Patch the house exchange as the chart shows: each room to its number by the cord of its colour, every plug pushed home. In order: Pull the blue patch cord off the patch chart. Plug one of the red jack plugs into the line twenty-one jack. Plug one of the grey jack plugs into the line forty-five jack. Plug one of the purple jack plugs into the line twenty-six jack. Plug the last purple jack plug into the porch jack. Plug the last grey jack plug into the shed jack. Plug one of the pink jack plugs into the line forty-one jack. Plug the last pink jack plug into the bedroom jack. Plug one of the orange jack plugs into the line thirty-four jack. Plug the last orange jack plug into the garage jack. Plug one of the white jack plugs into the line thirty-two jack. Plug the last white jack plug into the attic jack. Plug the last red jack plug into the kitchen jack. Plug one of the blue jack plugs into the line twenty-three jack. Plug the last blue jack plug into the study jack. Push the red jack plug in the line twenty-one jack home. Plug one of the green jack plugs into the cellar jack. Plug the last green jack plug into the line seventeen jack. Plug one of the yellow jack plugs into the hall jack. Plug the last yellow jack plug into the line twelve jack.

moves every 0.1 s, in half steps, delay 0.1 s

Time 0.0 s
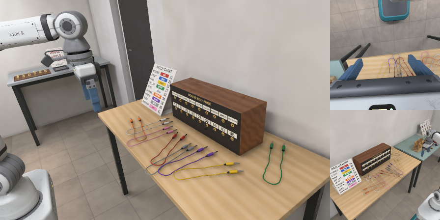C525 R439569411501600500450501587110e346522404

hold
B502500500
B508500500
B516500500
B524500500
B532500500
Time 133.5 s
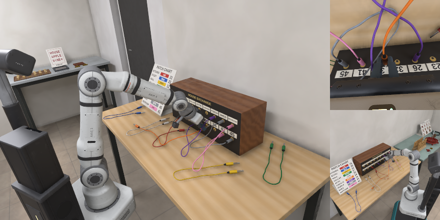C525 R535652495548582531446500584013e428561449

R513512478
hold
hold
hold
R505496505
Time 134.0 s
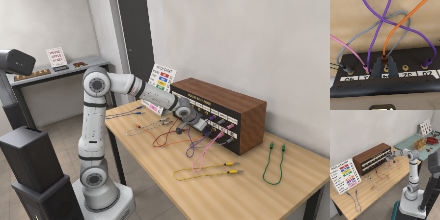C525 R538656491548582531446500584013e431562449

R511496510
R515498513
R517500512
R521498511
R524498513
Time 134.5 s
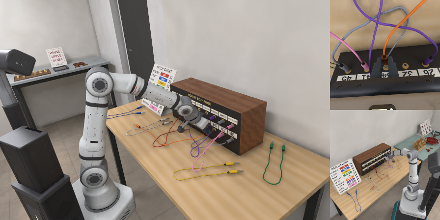C525 R541656494548582531447500585013e435563451

R525498517
R527498518500500498500
R526498516
R529498518
R526498516
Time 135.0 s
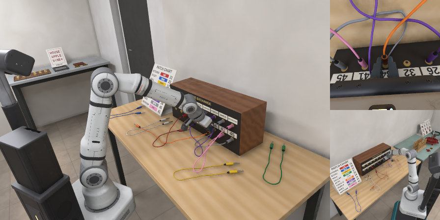C525 R545656496547583530446500584013e439565452

R517498510
R510498506
R505498503
R502498501
hold
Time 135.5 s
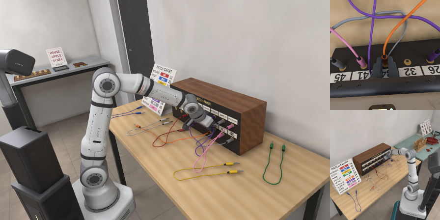C525 R546656497547582531446500584013e439564452

hold
R510496506
R516494508
R521494511
R524496515501502494500
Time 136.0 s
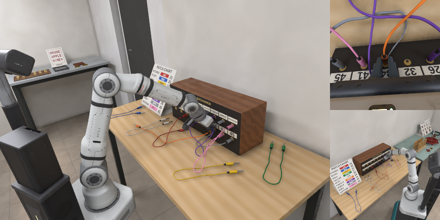C525 R546656497546583530446499584013e440565453

R526496514
hold
hold
R516496508
R509496504
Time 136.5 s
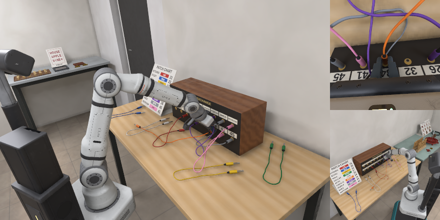C525 R547656497547583530447500585013e440565453

R502496500
R500496498
hold
hold
R500496498500500500511
hold
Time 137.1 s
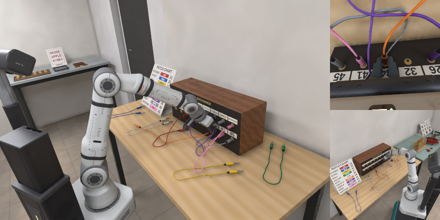C525 R547656497549582531447500585013e439565452

hold
R500498500
R495492497
R483478490
R471460482
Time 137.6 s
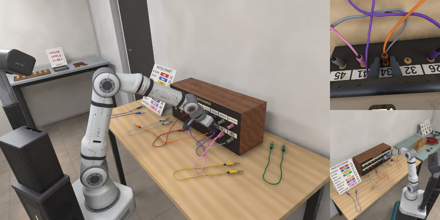C525 R546655497549582531447500585024e438564452

R464440478
R460424477
R456410478
R448414488500492500500
R434432508500480500500
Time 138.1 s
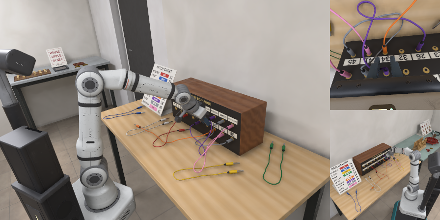C525 R536636491549582531446500584024e420560446

R428464525500470500500
R430494541500464500500
R433514549500462502500
R432522551500462502500
R434522551500462500500
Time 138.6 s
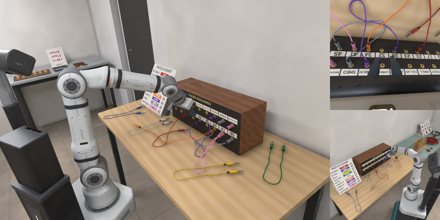C525 R518631499538582543425500566024e410559443

R432522551500460500500
R434522551500460502500
R433522549500462502500
R433520549500462500500
R433520549500462500500
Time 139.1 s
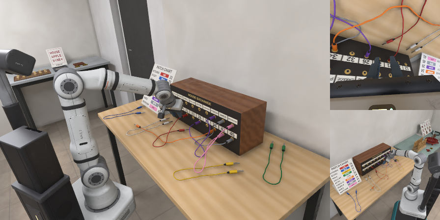C525 R500637512521582553407501537024e408559442

R433520549502462501500
R433522549502460501500
R433522549500460500500
R434520551500462500500
R434520551500462500500
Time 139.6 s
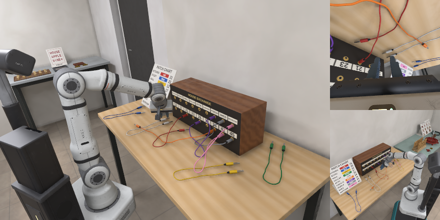C525 R483643525502582557400501502024e410559443

R433520549500462502500
R433520549500462502500
R433520549500462502500
R433520549500462500500
R433520549502462500500
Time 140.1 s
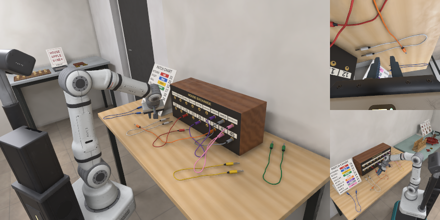C525 R465648537482582554405500469024e414559449

R434520551502462500500
R435522548500462502500
R437526548500464502500
R441530547500466500500
R452536538500474500500
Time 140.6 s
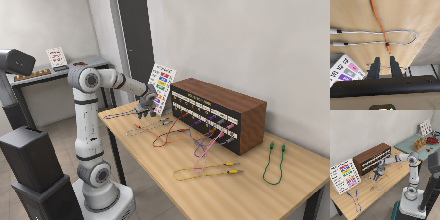C525 R448654550466582545421500439024e420561459

R471538523
R486528511502496501500
R497514503
R500504500500500500500
hold
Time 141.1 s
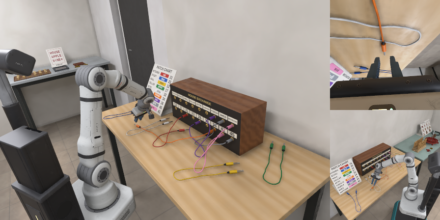C525 R442661555461582542427500432024e422562464

hold
R497512505
R494526510500502502500
R493542512
R492546510500502500500
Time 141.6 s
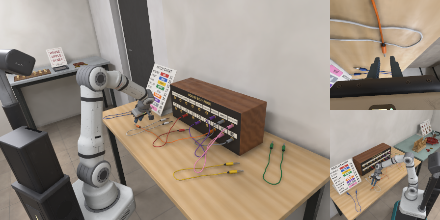C525 R441665556461582542426500433024e423563467

R496542507
R497530503
R500518500
hold
hold
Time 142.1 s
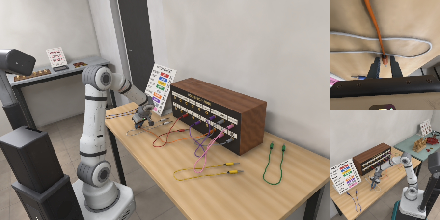C525 R440673557462582542426500433024e425565471

R500500500500500500476
hold
hold
hold
hold
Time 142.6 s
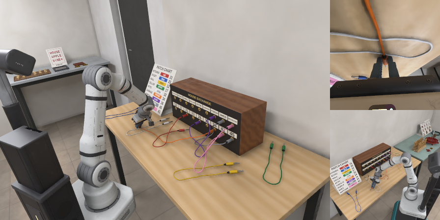C525 R440673557462582542426500433013e425565471

hold
hold
hold
R500478500
R501456498500502500500
R510432491500506500500
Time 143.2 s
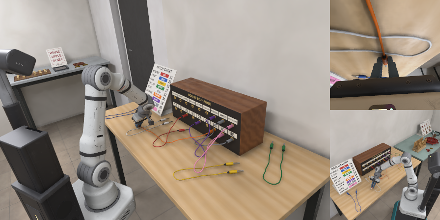C525 R440669557462582543425500433013e424564468

R523424482500514500500
R538432470500524500500
R550452461500532500500
R560470457500536500500
R561476455500538500500
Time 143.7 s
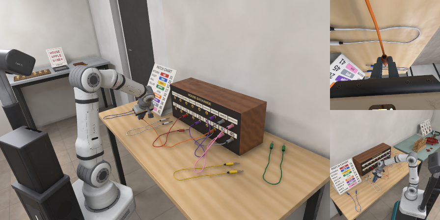C525 R451654549472582550412500452013e418560455

R559478453500538500500
R559478455498538500500
R559478455498538500500
R561478455498538499500
R559476455500538498500
